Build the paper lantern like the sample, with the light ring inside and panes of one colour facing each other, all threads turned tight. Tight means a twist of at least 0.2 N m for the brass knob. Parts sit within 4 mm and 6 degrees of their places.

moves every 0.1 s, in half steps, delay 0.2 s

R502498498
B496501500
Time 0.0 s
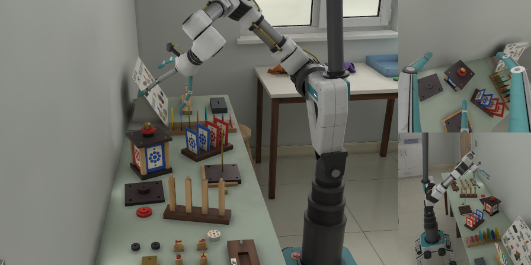C524 R464626634440565547566506575175t500404700i583548700m417548700e535561683

B484504500
B469508500
B456512500
B448515499
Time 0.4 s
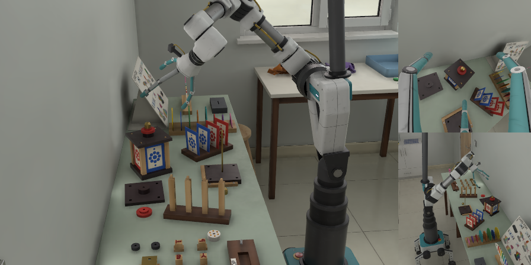C524 R467627634441566547566506575175t500404700i583548700m417548700e538561682

B444516499
B446514500
R502498500 B453512500
B464509499
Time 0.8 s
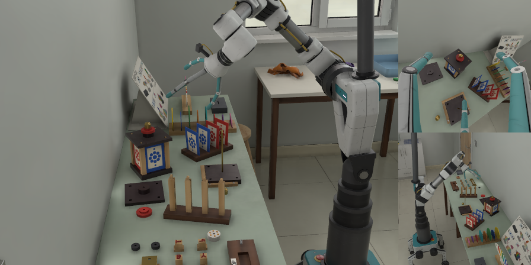C524 R491626628440565547566506575175t500404700i583548700m417548700e559561677

B478505499
hold
hold
hold
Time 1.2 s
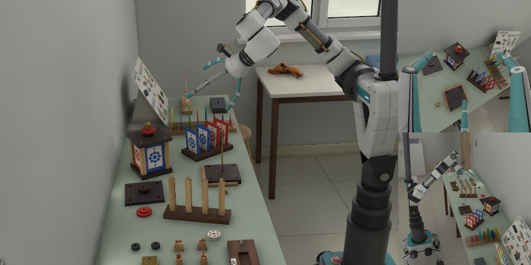C524 R505626625440565547566507575175t500404700i583548700m417548700e575561675

hold
hold
hold
hold
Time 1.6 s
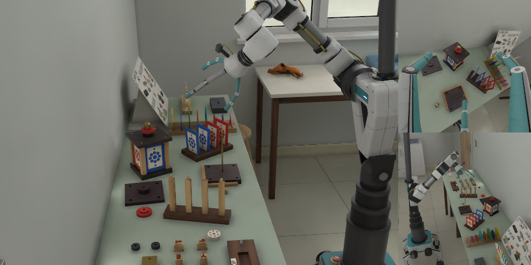C524 R504627627440565547566506575175t500404700i583548700m417548700e575561675

hold
hold
hold
hold
R504492497
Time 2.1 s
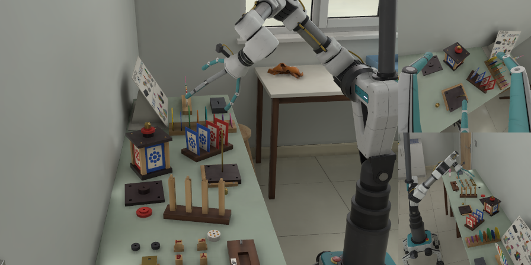C524 R504626626440565547566506575175t500404700i583548700m417548700e575561675

R504482497e495498505
R506470499e493490507
R506458499e493480507
R506446499500500502500e497470507
R504436497e499464504
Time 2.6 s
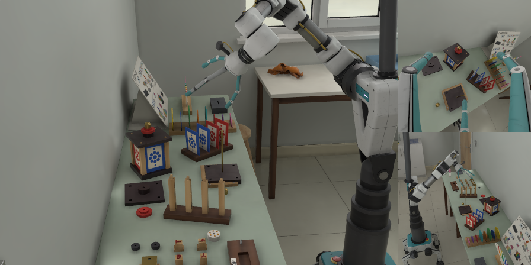C524 R504624626440565547566507575175t500404700i583548700m417548700e575560675

R502432498e501458504
R502432498e500454502
R502434498e502452502
R502438498e500454502
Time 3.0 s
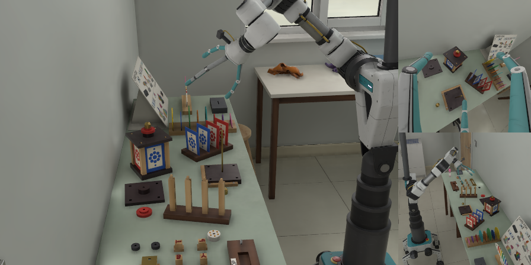C524 R504615626440565547566507575175t500404700i583548700m417548700e575555676

R502440498e500454502
R502442498e500454502
R502442498e500454502
R502446498e498454500
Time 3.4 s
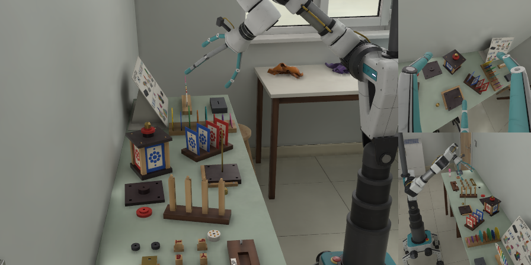C524 R504606626440565547566507575175t500404700i583548700m417548700e576547676

R502444498e498452500
R502442498500500500500e498450500
R502438498e498450502
R502440498e496452503
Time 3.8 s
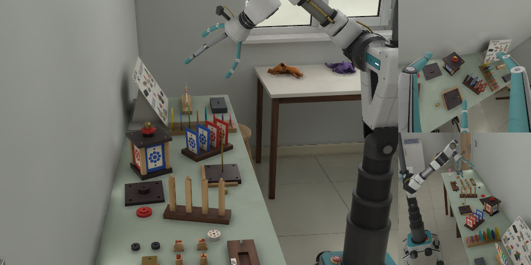C524 R504596626440565547566507575175t500404700i583548700m417548700e576539676

R502440498e496452503
R502442498e496452503
R504444497e496452501
R504446497e494454501
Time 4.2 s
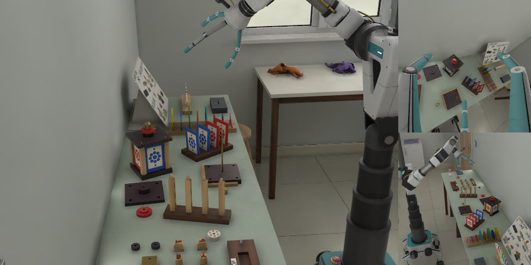C524 R504587626440565547566507575175t500404700i583548700m417548700e576531676

R502442498e494454503
R502444498e493454504
R502442498e493452504
R504446497e491454504
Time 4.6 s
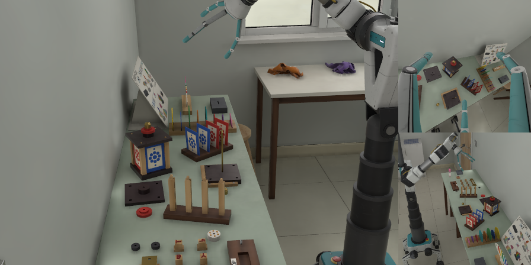C524 R504578626440565547566507575175t500404700i583548700m417548700e576524676

R504452497e489456504
R504462497e489470504
R502474498
hold
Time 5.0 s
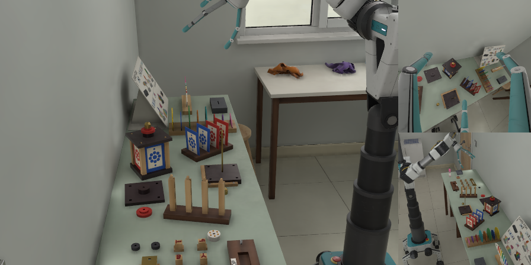C524 R504570626440565547566507575175t500404700i583548700m417548700e575516676

hold
hold
R504496497
hold
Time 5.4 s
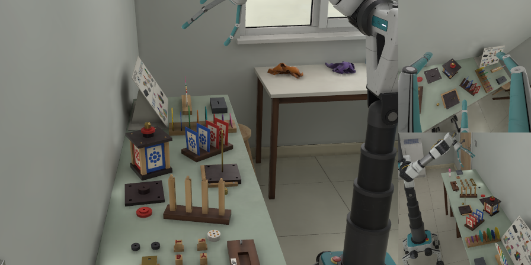C524 R504569626440565547566507575175t500404700i583548700m417548700e574514677

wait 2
R505502493499498496500
R507516484498494492500
R509536474495488485500e488514502
R514558458491482477500e484520501
R523578440488476468500e482526502
R536598422482468461500e476536501
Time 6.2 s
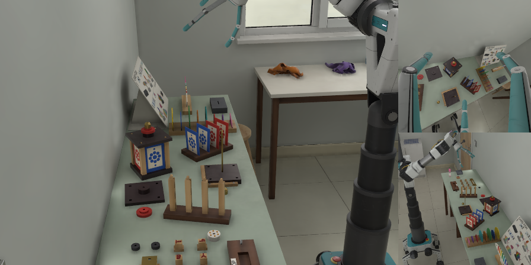C524 R504571624441567545564505577175t500404700i583548700m417548700e573515677

R548614403474462452500e472544501
R563624386467456447500e468552504
R580628370460452443500e466560505
R597624352451452438500e464570505
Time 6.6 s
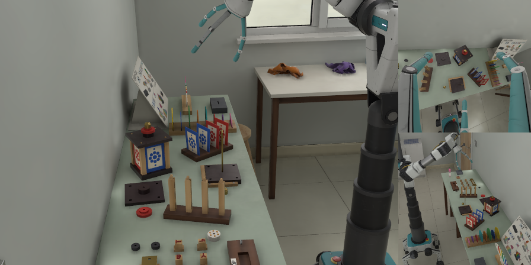C524 R509586613450581530552501585175t500404700i583548700m417548700e570519676

R613610337441452436500e462578505
R620590323430456436500e462584505
R621564315421462438500e463592507
R612536311413472442500e465598507
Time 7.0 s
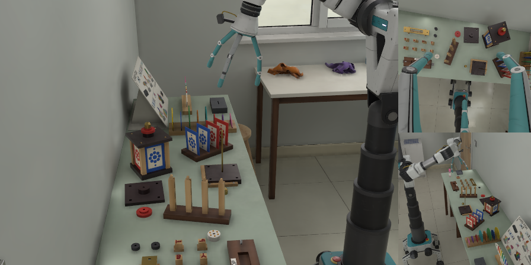C524 R521605593471596504533506594175t500404700i583548700m417548700e565529676

R589506311408484445500e467606507
R556484320404498450500e469614508
R514470334403516454500e473618507
R467468354408534459500e478626511
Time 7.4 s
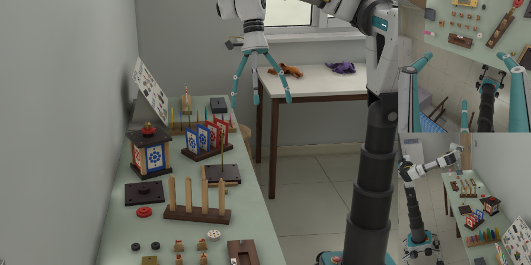C524 R544615558509590457521540589175t500404700i583548700m417548700e559542675

R421480379417552461500e483632509
R383500405430566465500e487632505
R368524428446576464500e493628497
R375540443461582459500e500620490
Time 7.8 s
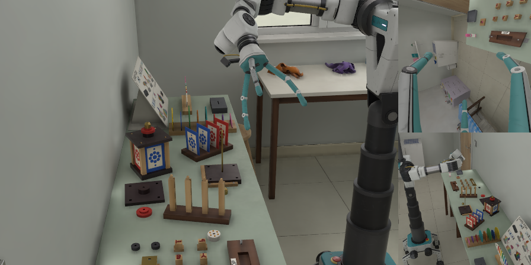C524 R545609534521560423539568563175t500404700i583548700m417548700e556559676

R399544453472582450500e505612483
R428540457479580445500e507602472
R456540462484574440500e510594466
R474548472490570437500e513592465
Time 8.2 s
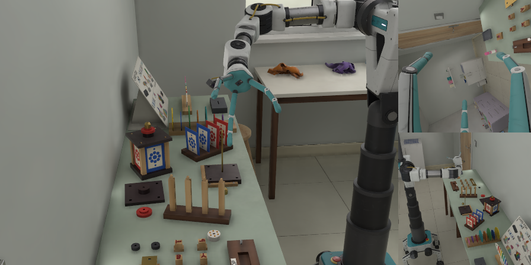C524 R522610520492531405573567516175t500404700i583548700m417548700e555576674

R487558486496564438500e516584466
R493570504502560438500e519580470
R494582522509556443500e518568476
R495592538516552448500e519562482
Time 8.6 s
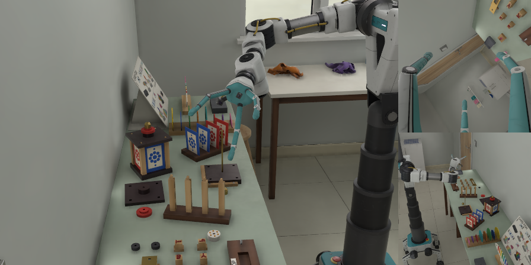C524 R514617515467531411590539480175t500404700i583548700m417548700e556590669

R496600554523546451500e516552489
R498602564528538456500e515546493
R505600566529532460500e514538497
R511592565530526464500e512532500
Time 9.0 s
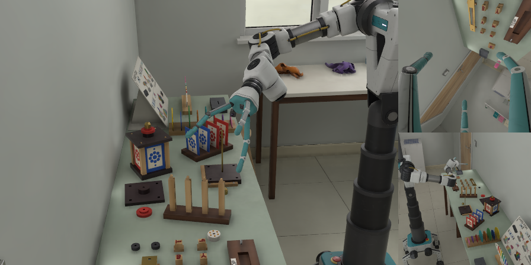C524 R512632521455548424589514456175t500404700i583548700m417548700e559600666

R516580560526520468500e510526500
R518566551523514473500e508520500
R518552541518510480500e506516501
R514536530513508485500e504510499
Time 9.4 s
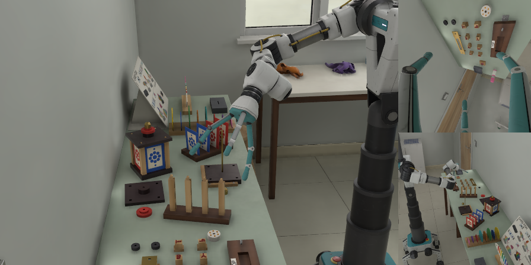C524 R513648533457567440583503444175t500404700i583548700m417548700e561606666

R509520517e502506498
R507510507505502495500e500500498
Re500500498
hold
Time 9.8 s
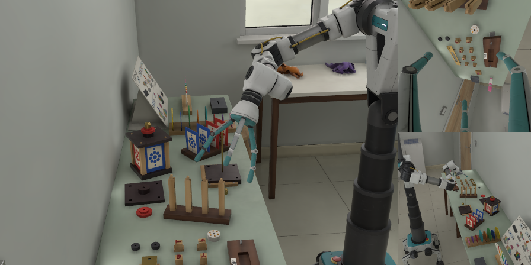C524 R515656539461575447580500440175t500404700i583548700m417548700e562608666

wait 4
R504496497
hold
hold
R504498497
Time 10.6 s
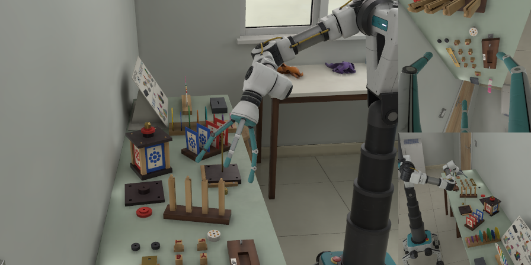C524 R515657539461576448580500440175t500404700i583548700m417548700e562608666

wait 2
R501516496502502500500t500504500i496498500m504498500
R500536492t500510500i491495500m509495500
R495564476504508497500t500512500i490494500m510494500
R492586461506512497500t500511500i490494500m509494500
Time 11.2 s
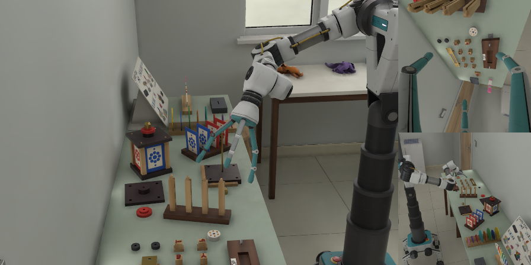C524 R515657539461577449580500440173t500407700i580546700m420546700e562608666

R484602442507520495500t500511500i490494500m510494500
R485610434509526492500t500511500i491495500m510495500
R493616453512532489500t500511500i490495500m510495500
R505618485512534489500t500511500i490494500m510495500
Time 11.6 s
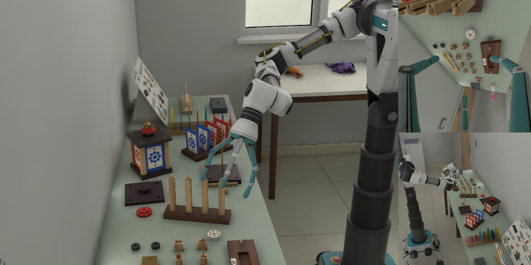C524 R513671534460579454575500434140t500423700i566538700m434538700e565613658

R516612519512532489500t500511500i490494500m510494500
R522602540509528492500t500511500i490494500m510494500
R521586545507522493500t500511500i490494500m510494500
R516572542505516495500t500511500i490494500m510494500
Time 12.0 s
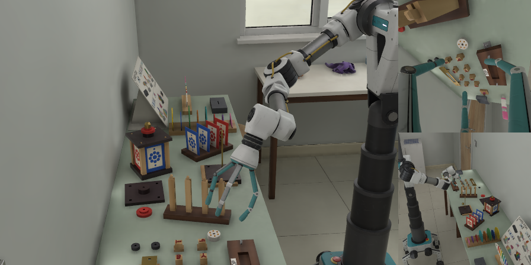C524 R514690532458584466563500422111t500438700i553531700m447531700e572619644

R510554531503512495500t500511500i491495500m509494500
R505540517t500509499i489493499m511493499
R502522508502504498500t500501500i499499500m501499500
Rt500505499i494497499m506497499
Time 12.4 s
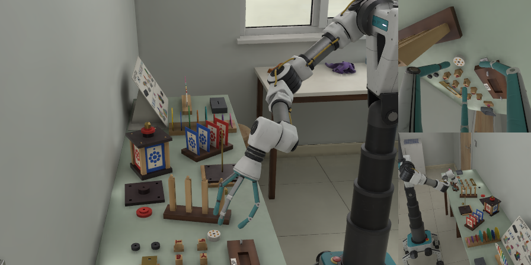C524 R516701538458586472556500417081t500453700i541524700m459523700e575626645

Rt500500501i502501500m498501500
Ri501501500m499501500
Rt500498500
hold
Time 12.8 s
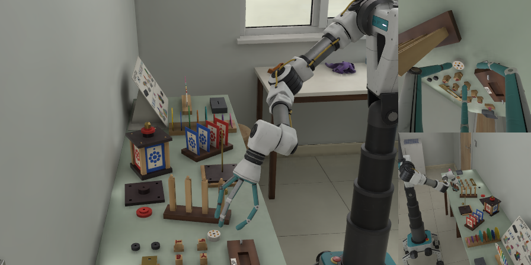C524 R516703539458587473555500416073t500456700i537521699m463521699e576627644

hold
Rt500487500i487493501m513493501
Ri490494502m510494502
Ri490494502m510494502
Ri489493501m511493501
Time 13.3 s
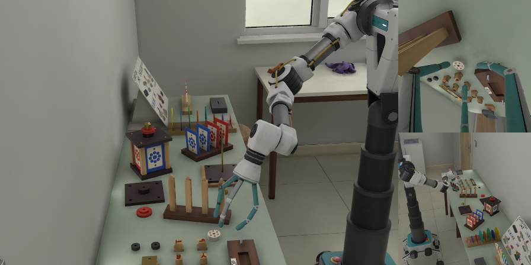C524 R516703539459587473555500416072t500447699i532519700m468519700e576627644

Ri487493500m513493500
Ri487492499m514492499
Ri486492498m514492498
hold
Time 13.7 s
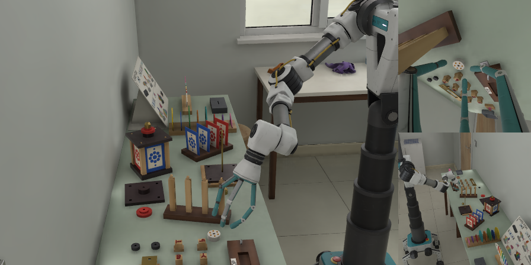C524 R516703539459587473555500416056t500442699i520511701m480511701e576627644

hold
hold
hold
R496510493
R489524488
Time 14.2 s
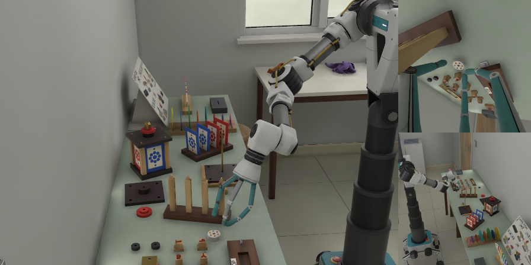C524 R516703539459587473555500416035t500442699i506504700m494504700e576627644

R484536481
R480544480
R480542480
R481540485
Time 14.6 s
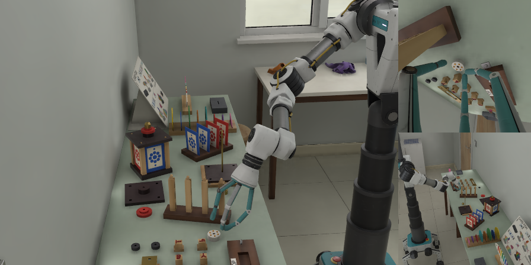C524 R514707537459587473555500416035t500442699i506504700m494504700e577627641

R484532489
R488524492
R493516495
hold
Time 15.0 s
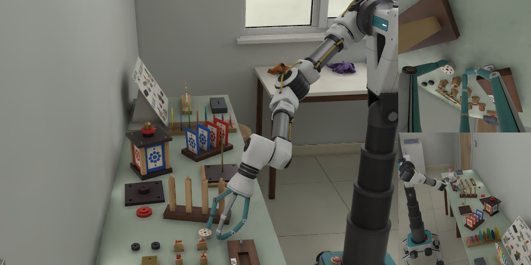C524 R510714535459587473555500416035t500442699i506504700m494504700e581627634

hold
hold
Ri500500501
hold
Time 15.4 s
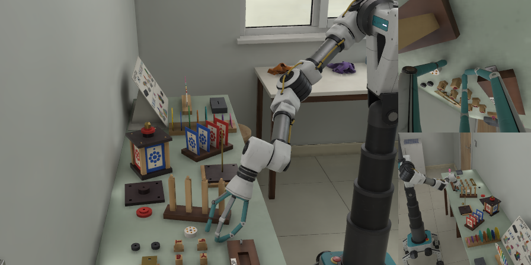C524 R510715535459587473555500416034t500442699i505503699m494503700e582627632

R502498502
R507488503i502500501m501500500
R512478508i503500501
R519462513e477496539
R526450517i500501500e473494550
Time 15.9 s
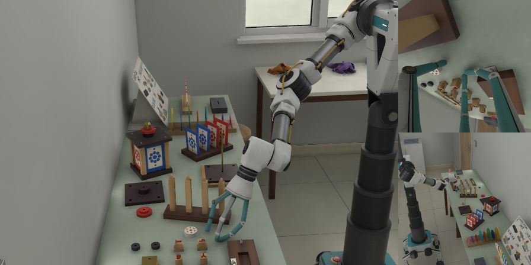C524 R510715535459587473555500416034t500442699i505503700m493503700e582627633

R526446519i499500499e473492550
R526450517i499500499
R521460512
R516472509
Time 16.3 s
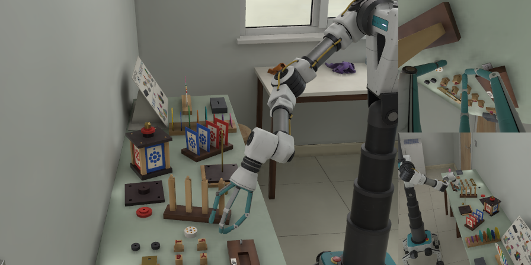C524 R513708538458587473555500416035t500442699i506503700m494503700e578627640

R511482504
hold
hold
hold
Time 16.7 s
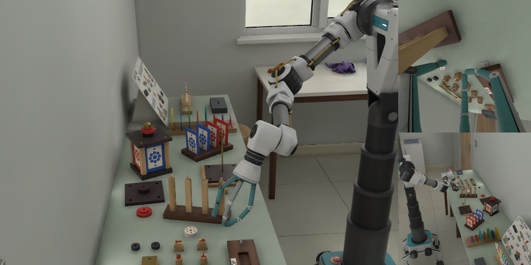C524 R516703539458587473555500416035t500442699i506503699m494503700e576626644

hold
R502482500
R502462500
R502436500
R502416498
